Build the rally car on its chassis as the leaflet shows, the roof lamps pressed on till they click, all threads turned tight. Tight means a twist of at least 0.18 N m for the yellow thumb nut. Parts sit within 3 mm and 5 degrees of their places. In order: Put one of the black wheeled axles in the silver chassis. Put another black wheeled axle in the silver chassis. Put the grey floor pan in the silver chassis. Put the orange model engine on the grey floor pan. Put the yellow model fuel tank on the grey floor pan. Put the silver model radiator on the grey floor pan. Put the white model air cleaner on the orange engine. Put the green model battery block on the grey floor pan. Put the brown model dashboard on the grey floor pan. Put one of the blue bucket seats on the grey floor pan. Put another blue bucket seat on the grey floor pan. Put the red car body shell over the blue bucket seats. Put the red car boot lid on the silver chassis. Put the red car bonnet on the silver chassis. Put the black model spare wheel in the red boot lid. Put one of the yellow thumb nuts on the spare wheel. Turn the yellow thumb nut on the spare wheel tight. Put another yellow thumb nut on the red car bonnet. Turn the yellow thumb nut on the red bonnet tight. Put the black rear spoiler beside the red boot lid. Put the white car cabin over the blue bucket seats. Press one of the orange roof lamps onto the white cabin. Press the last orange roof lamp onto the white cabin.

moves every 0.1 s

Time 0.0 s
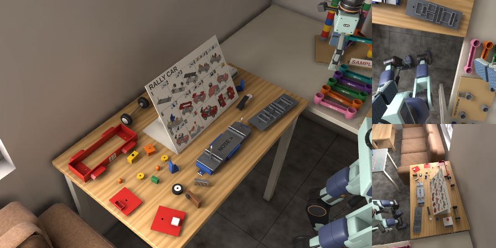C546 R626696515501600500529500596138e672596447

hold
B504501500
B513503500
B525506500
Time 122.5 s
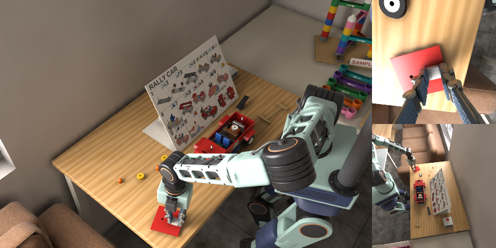C546 R489776407499600501596501471023e549654368

R500491501500501500500
R502481504500503500500
R509473516500509500500
R517469529500517500500e509478506
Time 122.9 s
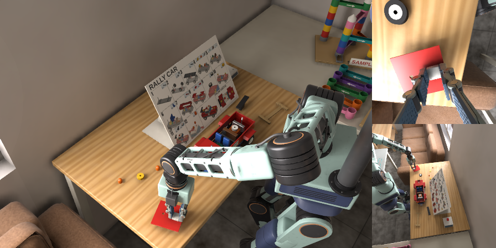C546 R490769410499600501594501465023e551649369

R523467538500523500500e509478507
R526468543501526499500e507479509
R527470545501528499500e503480511
R527471547500528499500e501482511
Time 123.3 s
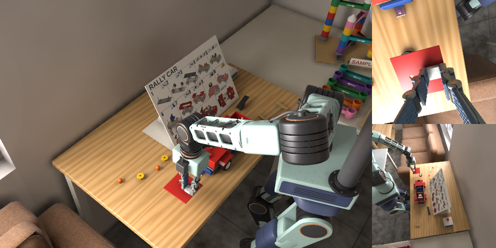C546 R502755427499600500574501432023e554638373

R528472548501529499500e498485512
R528475548501529499500e494489512
R529481549501530499500e486493514
R530488552501531499500e477497517
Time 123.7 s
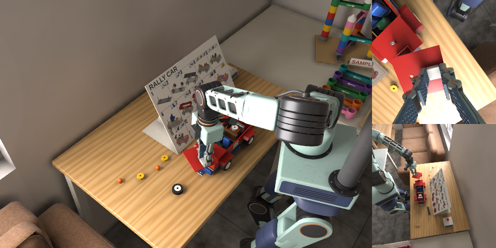C546 R515744448499600500538501407023e551632379

R531494553501532500500e470501523
R531499554501532500500e463503529
R531501553501532499500e460504536
R531502553501532499500e458506543
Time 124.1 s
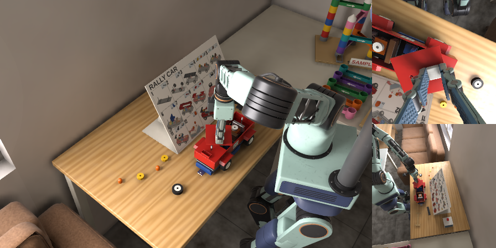C546 R527743467499600500496500400023e536632393

R531505552501531499500e458508549
R530507551501531499500e461510555
R525509544501526500500e469511552
R520511535501521500500
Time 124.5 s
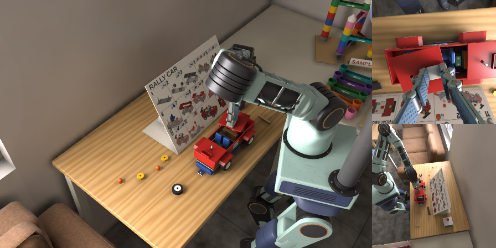C546 R542746491500600500447500415023e520635417

R514512523501514499500
R507511513501508499500
R503506505501503500500
hold
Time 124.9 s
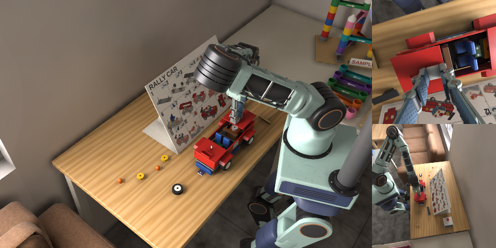C546 R546750498500600501435501424023e515639427

hold
hold
R500504499
R500508499
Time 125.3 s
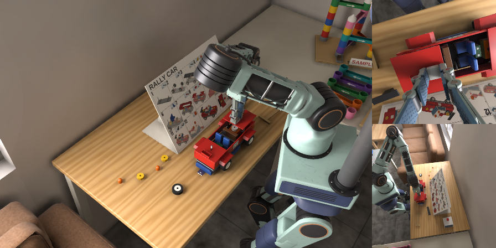C546 R547751498500600501436501424023e515639427

R500509499
R500507500
R500508500
R500509500
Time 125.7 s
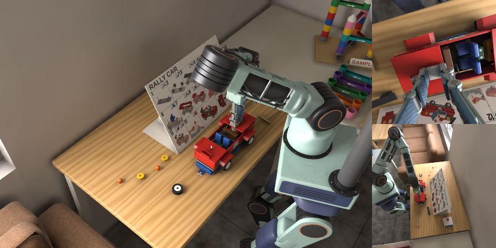C546 R547755498500600501436501424023e514641429

R500508500
R500506500
R500503500
R500501500
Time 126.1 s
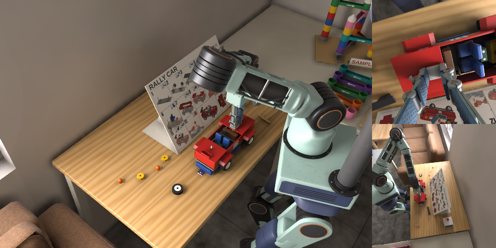C546 R547757498500600501436501423023e513642430

hold
R500500500501500500500
hold
hold
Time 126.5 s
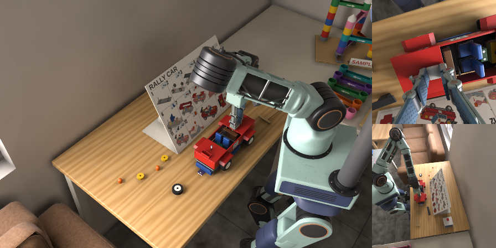C546 R547757498500600502436501423023e513642429

R500501500500500500510
R500500500500500500509
R500500500
hold
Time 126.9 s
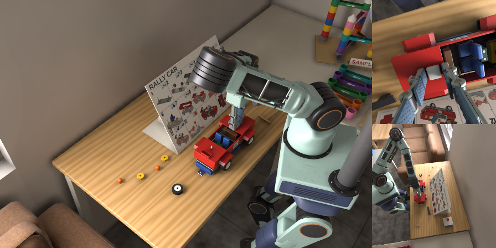C546 R547757498500600502436501423032e513642429

R500499500
R499490500
R496482498500499500505e508491488
R482481491500495500500e511492473
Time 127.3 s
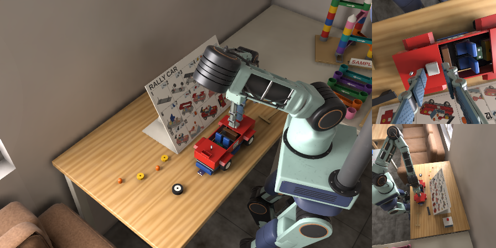C546 R545752497500600502437501423037e514640427

R465484482500491500510e514495461
R454490473500488500500e517497455
R451496467500487500507e518502455
R453499461499486500500e519504457
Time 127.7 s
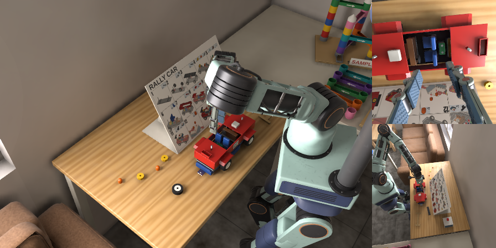C546 R525748485500600502452502412050e521639408

R457500456499486500507
R460501452499486500500
R463503450499486501500e524503465
R467508450499487501500
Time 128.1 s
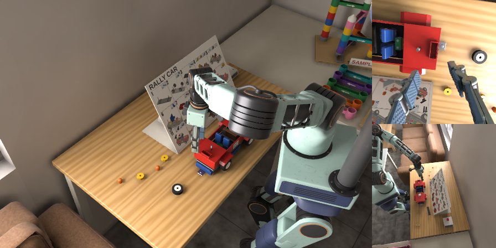C546 R507749464500600501472501404056e531641390

R469515451500487501500
R470526454500487501500e510516479
R474533460499489500500e501522485
R479534467499492500500e498522490
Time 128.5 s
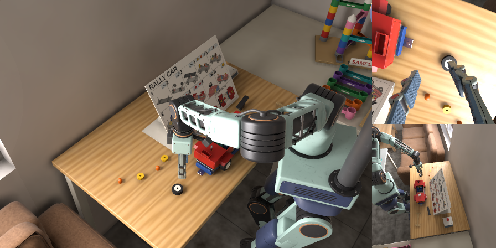C546 R494761445501600502489502401056e536648380

R484531474499494501500e497519493
R490523484499496501500e496514496
R495516493499497501500
R498509498
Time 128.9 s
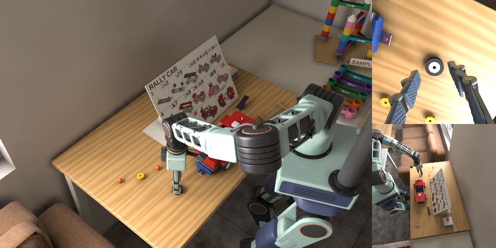C546 R490771439500600501495501400056e534654378

hold
hold
hold
R500508500
R500517500
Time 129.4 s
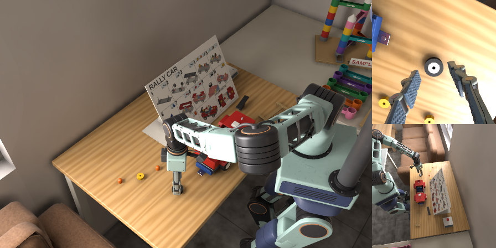C546 R490772439500600501495500400056e534655378

R500518501
R500513501
R500506499
hold
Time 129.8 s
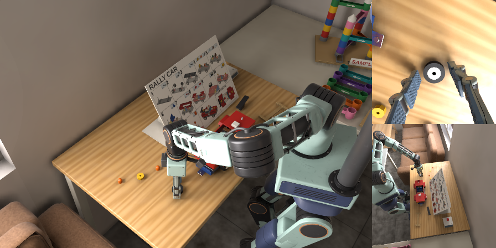C546 R490778439500600501495501400056e531658379

R500500500
R500500501500500500478
hold
hold
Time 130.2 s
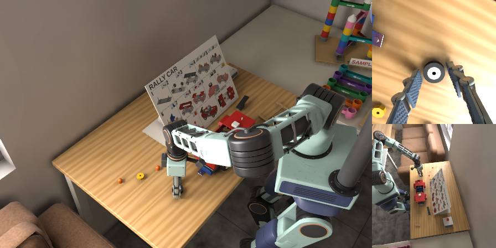C546 R490778439500600501495501400045e531658379

hold
hold
hold
R500492500500500500496e504498497
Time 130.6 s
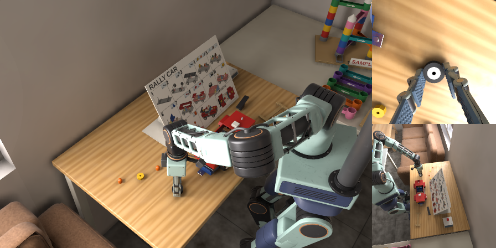C546 R490778439500600501495501400037e531659379

R502483502500499500500
R509474507500495500500
R515468515500490500500
R522464522500486500500e508473507
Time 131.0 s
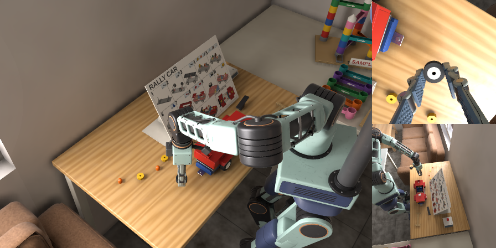C546 R495765444499600500506500400036e535651380

R526464526500484499500
R528464528500483499500
R529466530500482499500
R531472531500480499500
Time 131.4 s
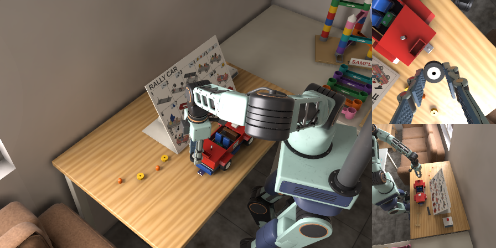C546 R508750456499600500532500405036e538637385

R532479532501480499500e502478519
R528490528501482499500e497486519
R523500523501485499500e492491519
R515506516500490499500e490496515
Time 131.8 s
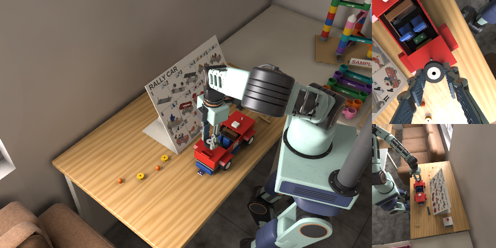C546 R520747467500600500555500416036e538629394

R509508508500495500500
R503505503501498500500
hold
R500500500
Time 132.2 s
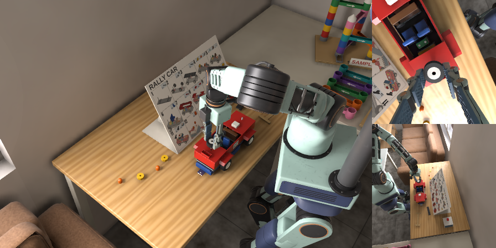C546 R521749468500600501557500418036e536629397

hold
R500501500
R500504500
R500508501
R500508501
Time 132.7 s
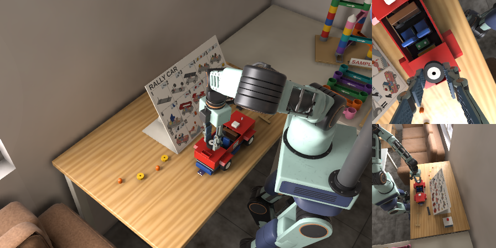C546 R521751469500600500557500418036e534630397

R499508500
R500510499
R500512500
R500511500
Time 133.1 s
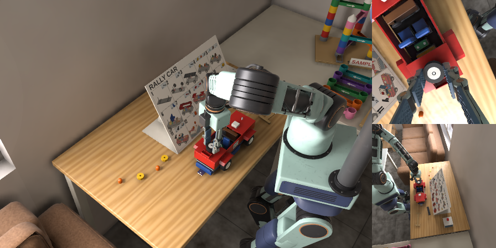C546 R521756468500600500557500418036e531632399

R500508500
R500504500
hold
hold
R500501500500500500511
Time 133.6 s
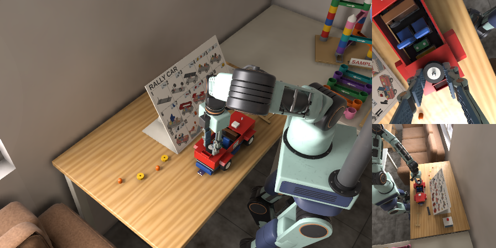C546 R521757468500600501557500418036e530633399

hold
hold
hold
R500494500
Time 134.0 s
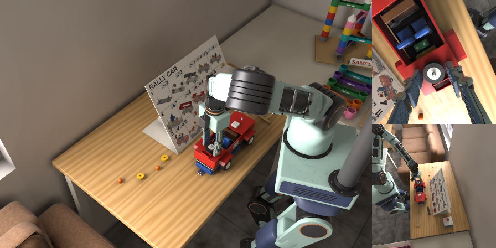C546 R521757468500600501557500418047e530633399

R500485500
R491479498500494500500e513491494
R476477494500484500500e513493492
R462485490500475500497e507497495
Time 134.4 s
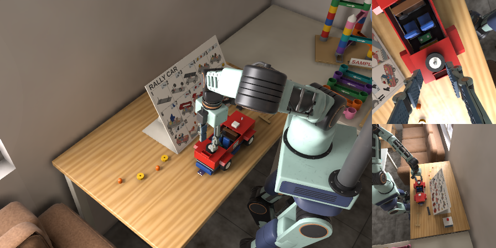C546 R516749467500600500566500425047e535629397

R453498488500468500500e496504500
R446510486500464500500e487511503
R445517485500463500500e482516505
R446519486500464501496e480518507
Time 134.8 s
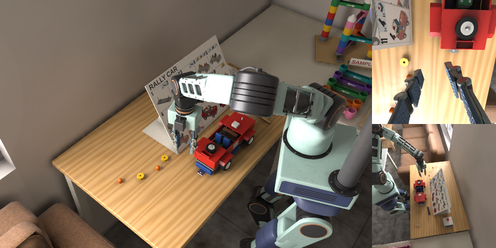C546 R497751463501600501592500460044e531634398

R445521486500463501500e479520509
R446522486499464501500e478522510
R446523486499465501500
R451523487500467501500
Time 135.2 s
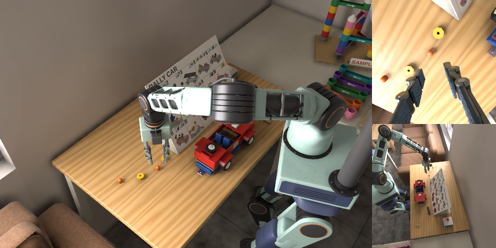C546 R471761457502600501598498521040e521644402

R460523490500473502500
R472521493499481502500
R483517496499489501500
R492510499500495501500
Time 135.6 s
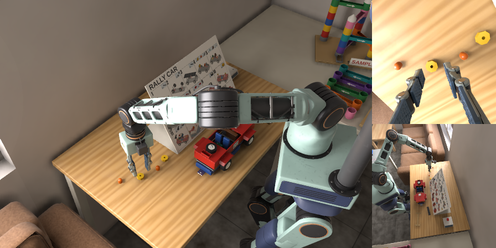C546 R458770454501600501587498550041e514653406

hold
R500501500
R500500500
hold
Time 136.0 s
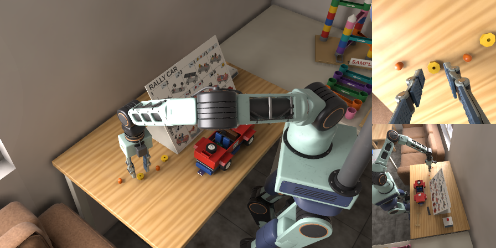C546 R457771453501600501586499551041e514654406

R500504500
R500513500e497510499
R500518500e496512500
R501515500e496509501
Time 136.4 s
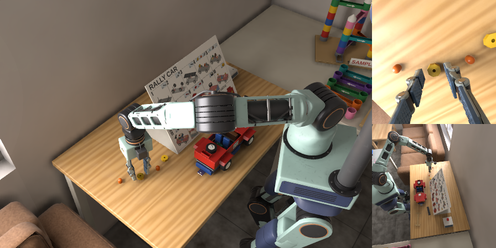C546 R457776453501600501586499551041e513657406

R500509500e498505501
R500505500e499503500
Re500501500
hold
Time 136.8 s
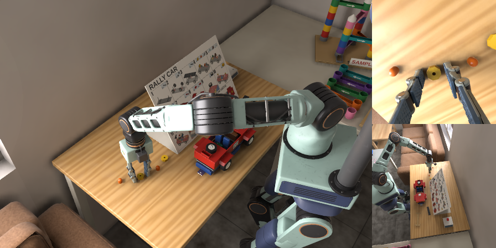C546 R457778454501600501586499551041e512658407

R500499500
hold
R500500500500500500478
hold
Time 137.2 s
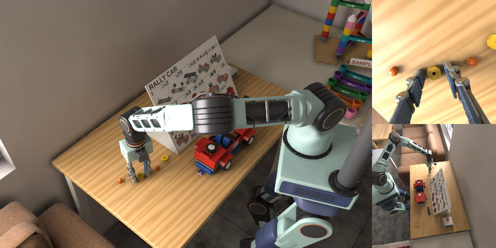C546 R457778454500600501586499551039e512658407

hold
hold
hold
hold
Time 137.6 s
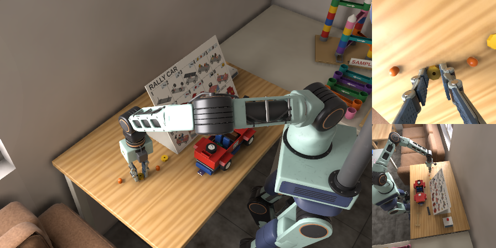C546 R457778454500600501586499551024e512658407

R500500500500500500491
hold
hold
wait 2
R501491500
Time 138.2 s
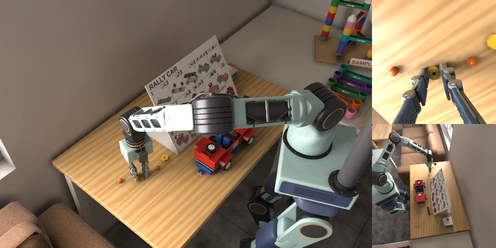C546 R457778454500600501586499551024e512658407

R505482501500498500500
R518476504500490500500
R532474508500482500500e516465499
R543473511500477500500e519460502
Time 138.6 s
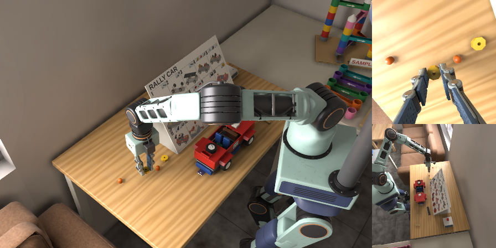C546 R462770455500600501580500560024e517647406

R549474513500473499500e522458506
R551476514500471499500e524458511
R552477514501471499500
R553477514501470499500
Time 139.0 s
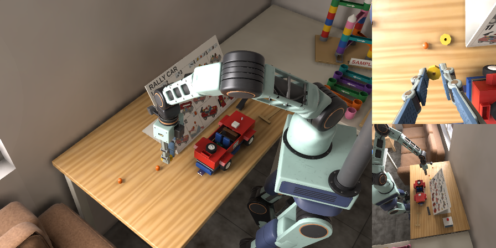C546 R486758460499600501546500589024e528628411

R553477514500470498500
R552479515500471498500
R549482514501472499500e531469520
R544488512501475499500e527476518
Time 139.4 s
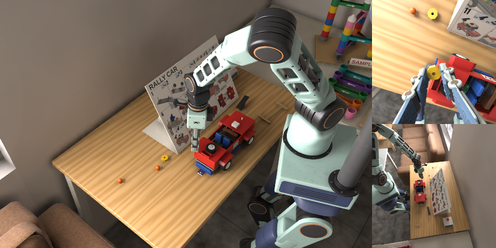C546 R509749466499600500503500600024e543611421

R537495510501479499500e520484518
R525501508500486499500
R514505505500492499500
R506504502
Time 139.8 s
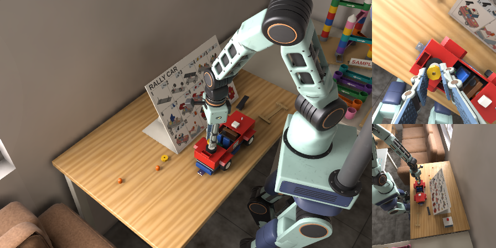C546 R522749468500600500480500598024e549606428

hold
hold
R500504501501500499500
R501508501
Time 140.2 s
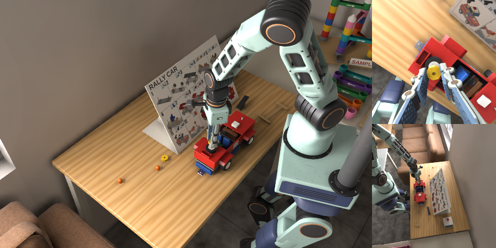C546 R522750469501600501479499598024e548606427

R501508500
R501506500
R500505500
R499506500
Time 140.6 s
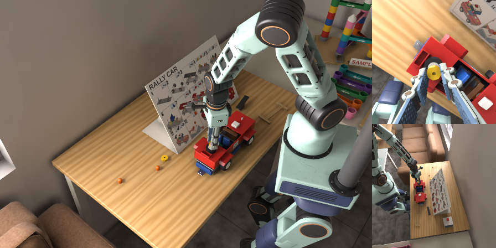C546 R522752469501600501479499598024e546607428

R499506500500500500500
hold
hold
R498501500
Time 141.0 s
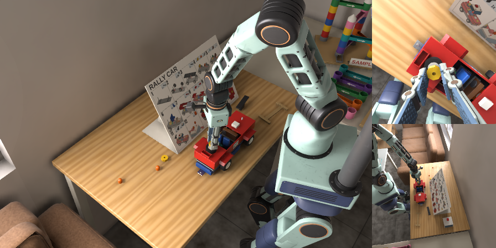C546 R522752469501600501479499598024e546607428

R498497500500500499500
hold
R500498499
hold
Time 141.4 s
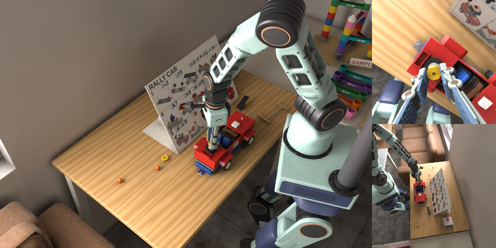C546 R522751468501600501479499598024e546607428

hold
R500502500
R500504500
R500505500
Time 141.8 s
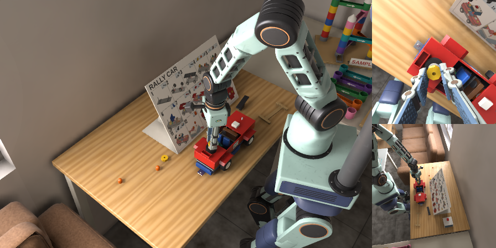C546 R522752468502600501479499598024e546608428

R500505500
hold
hold
R500501500500523500500
